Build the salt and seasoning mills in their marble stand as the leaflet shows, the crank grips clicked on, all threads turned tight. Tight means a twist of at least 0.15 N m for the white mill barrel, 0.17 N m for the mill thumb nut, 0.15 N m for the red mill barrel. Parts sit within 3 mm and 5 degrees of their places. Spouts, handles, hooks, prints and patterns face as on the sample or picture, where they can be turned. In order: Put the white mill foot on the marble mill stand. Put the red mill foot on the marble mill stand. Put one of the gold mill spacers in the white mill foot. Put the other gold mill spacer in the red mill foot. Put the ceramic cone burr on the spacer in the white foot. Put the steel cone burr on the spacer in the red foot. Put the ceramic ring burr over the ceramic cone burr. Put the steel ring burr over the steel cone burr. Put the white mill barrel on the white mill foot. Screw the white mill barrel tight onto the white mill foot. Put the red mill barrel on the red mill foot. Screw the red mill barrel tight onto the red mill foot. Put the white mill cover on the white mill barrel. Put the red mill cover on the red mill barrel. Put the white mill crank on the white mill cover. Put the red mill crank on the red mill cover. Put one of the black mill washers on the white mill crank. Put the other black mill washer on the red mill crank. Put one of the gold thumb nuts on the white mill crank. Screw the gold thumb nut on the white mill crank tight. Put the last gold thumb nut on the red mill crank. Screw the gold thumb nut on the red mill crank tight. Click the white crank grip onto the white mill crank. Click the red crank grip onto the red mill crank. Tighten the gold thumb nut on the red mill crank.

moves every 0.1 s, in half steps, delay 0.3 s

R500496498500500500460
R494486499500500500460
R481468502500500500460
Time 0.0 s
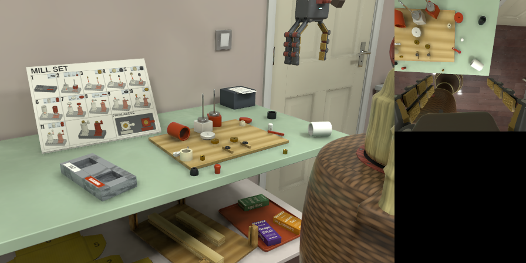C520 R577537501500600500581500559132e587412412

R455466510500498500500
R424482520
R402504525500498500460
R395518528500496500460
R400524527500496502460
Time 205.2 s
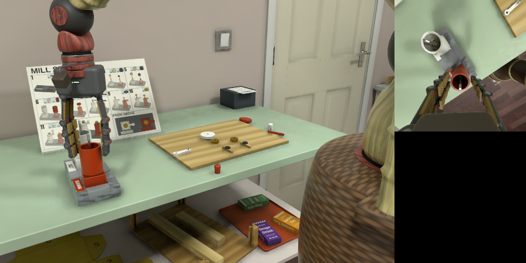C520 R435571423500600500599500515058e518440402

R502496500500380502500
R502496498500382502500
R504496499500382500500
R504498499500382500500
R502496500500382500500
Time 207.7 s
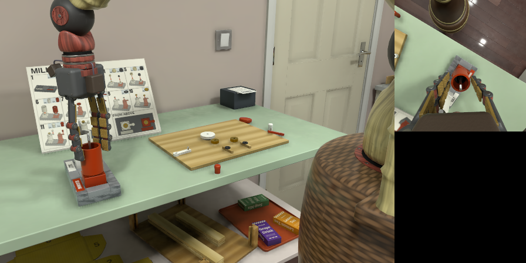C520 R435571424500600500455500411058e518440402

hold
hold
R504496499500526500500
R504496499500570500500
R504496499500604500500
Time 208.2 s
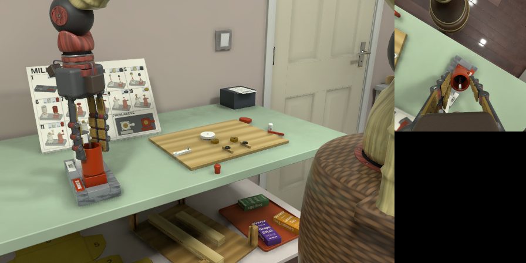C520 R435571424500600500454500411046e518440402

R504496499500618500500
R504496499500620500500
R504496499500618500500
R502496498500618500500
R502496498500618498500
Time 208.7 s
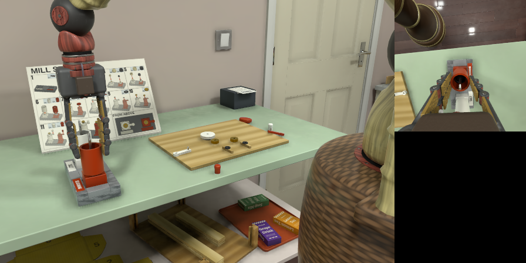C520 R435571423500600499401500484046e519440402

R502496500500620498500
R502496500500620500500
R502496498500618500500
R504496499500618500500
R504496499500618500500
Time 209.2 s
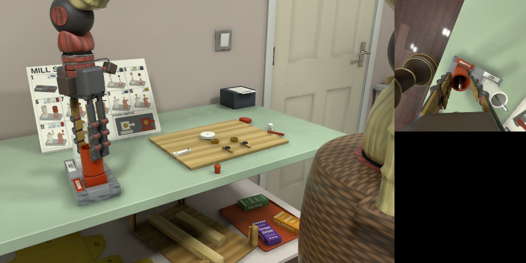C520 R435571423500600500429500570046e518440402

R504496499500620500500
R502496498500620498500
R502496498500618500500
R502496500500618500500
R504496501500620500500
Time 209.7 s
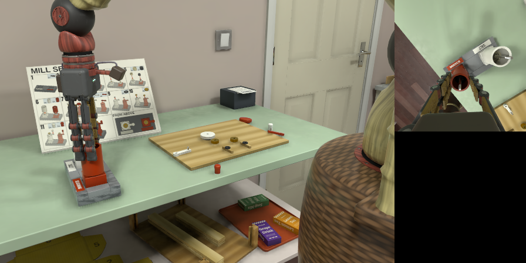C520 R435572423500600500525500597046e518440402

R502496500500620500500
R504496499500618500500
R504496499500618500500
R504496499500618500500
R504496499500618500500
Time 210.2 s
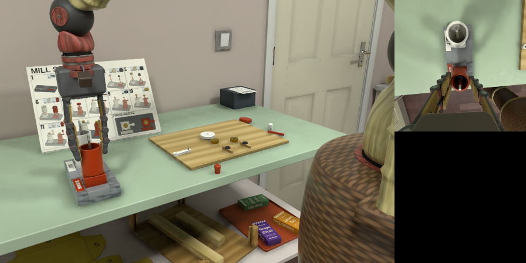C520 R435572424500600500598500517046e518440402

R504496499500620498500
R502496500500620498500
R502496500500618500500
R502496498500618500500
R502496500500618500500
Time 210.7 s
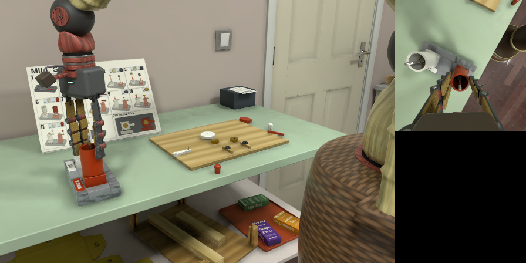C520 R435572424500600500564500423046e518440402

R502496500500594500500
R504496501502550500500
hold
hold
hold
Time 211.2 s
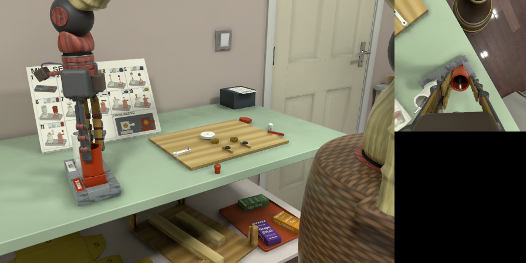C520 R435572424500600500496500400046e518440402

R502496498500500500511
hold
hold
hold
hold
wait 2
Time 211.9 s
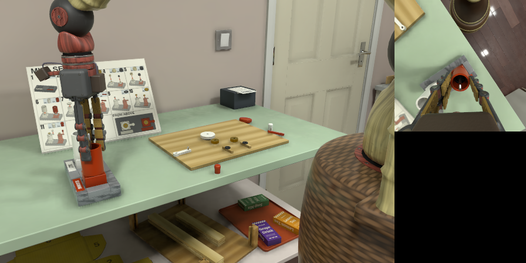C520 R435572424500600500496500400052e518440402

hold
R504496501500474500500
R504496501500430500500
R502496500500396500500
R502496498500384500500
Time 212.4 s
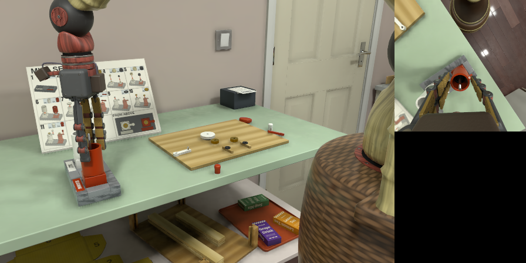C520 R435572424500600500508500400057e518440402

R502496498500382500500
R504496499498382502500
R504496499498382500500
R504496501500382500500
R502496500500382500500
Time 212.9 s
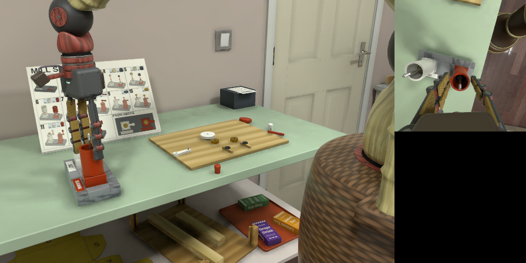C520 R435572423500600500589500454057e518440402

R502496498500382500500
R504496499500382500500
R504496499500382502500
R504496501498382500500
R502496500498382500500
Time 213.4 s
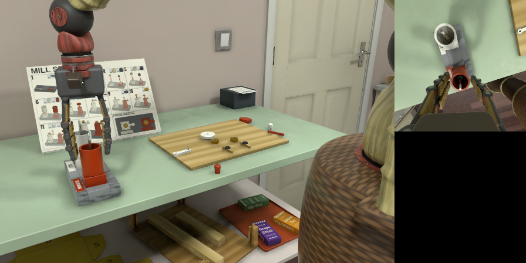C520 R435572423500600500584500554057e518440402

R502498500500382500500
R502496500500382502500
R504496499500382500500
R504496499500382500500
R502496498500382500500
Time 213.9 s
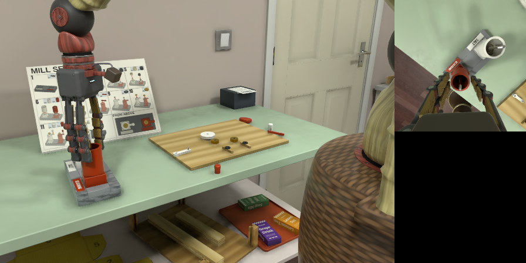C520 R435572424500600500497500600057e518440402

R502496500500382502500
R502496500500382502500
R504496499500382500500
R504496499500382500500
R502496498500382500500
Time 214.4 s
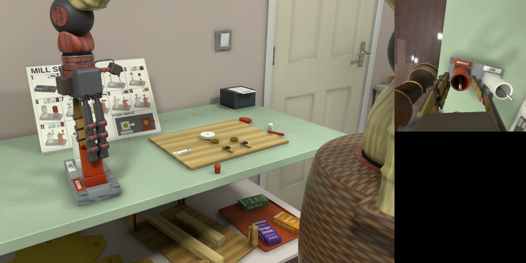C520 R435572424500600500412500548057e518440402

R502496500500382500500
R502496498500382500500
R504496499500382502500
R504496499498382502500
R504496501500408500500
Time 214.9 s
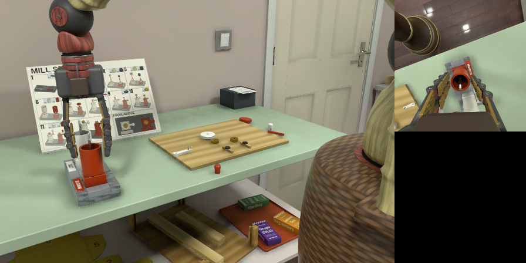C520 R435572423501600500414501448057e518440402

R502496500500452500500
R502496498500486500500
hold
hold
hold
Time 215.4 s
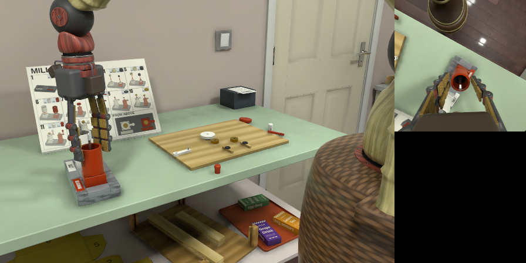C520 R435572424500600500452500412057e518440402

R502496500500500500480
hold
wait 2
R504496499
hold
hold
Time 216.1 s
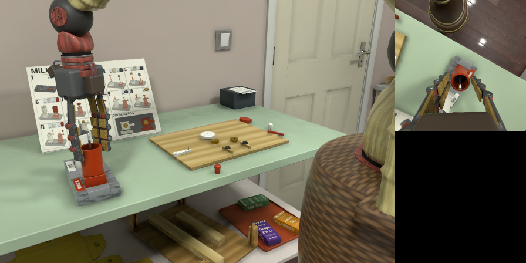C520 R435572424501600500452500412056e518440402

hold
hold
hold
hold
hold
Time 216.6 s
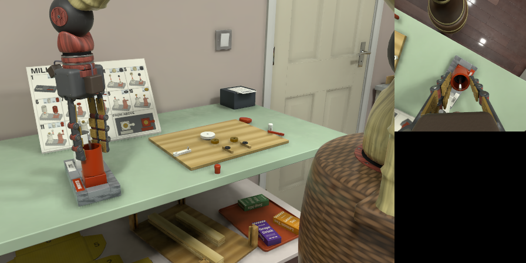C520 R435572424501600500452500412046e518440402

R502496498500508500500
R502496498500542500500
R504496501500582500500
R504496501500604500500
R504496501502608500500
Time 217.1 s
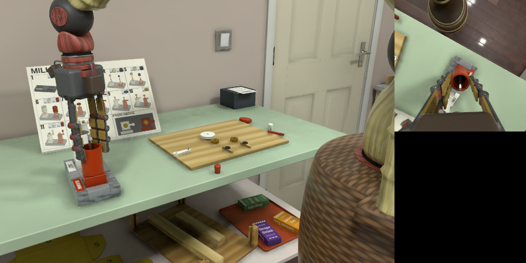C520 R435572424501600500448500414046e518440402

R504496501502608500500
R504496501500608500500
R504496501500608500500
R504496501500608498500
R504496501500610498500
